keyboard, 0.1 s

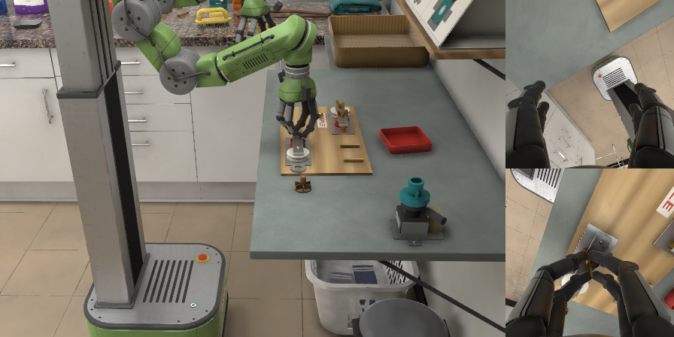R 95 670 1423, 1 100 -1, 89 0 45, 0, tips 18 -9 146, 18 5 145, -18 10 147, -18 -4 146. L -4 559 1812, 0 100 -2, -57 -2 -82, 126, tips 18 74 147, 18 -74 147, -18 -74 147, -18 74 147. Base. Camera 726, -1 48 88, 100 3 0

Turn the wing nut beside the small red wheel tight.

R> e13
